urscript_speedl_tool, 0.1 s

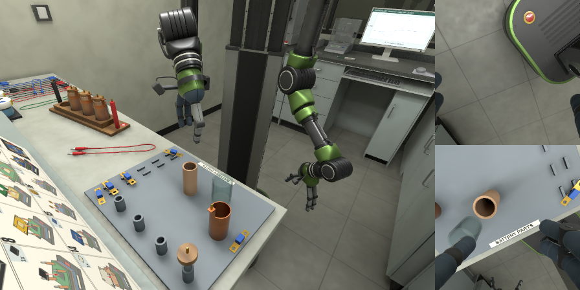R -53 289 498, 0 100 1, -44 -1 90, 65, tips 0 -42 146, 12 41 147, -12 40 146. L 376 663 655, -5 99 14, -42 -15 90, 126, tips 0 75 145, 12 -74 147, -12 -74 147. Base. Camera 1337, 3 56 83, 100 -6 0

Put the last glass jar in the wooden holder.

speedl(in_tool([-0.084, -0.198, 0.017, -0.01, 0.03, -0.29]), a=5) # right
rq_move(123) # right
set_thumb([0.000, 0.000, 0.000]) # right
set_index([0.000, 0.000, 0.000]) # right
set_middle([0.000, 0.000, 0.000]) # right
speedl(in_tool([0.000, 0.000, 0.000, 0.00, 0.00, 0.00]), a=5) # left
rq_move(0) # left
set_thumb([0.000, 0.000, 0.000]) # left
set_index([0.000, 0.000, 0.000]) # left
set_middle([0.000, 0.000, 0.000]) # left
set_base([0.000, 0.000, 0.00])
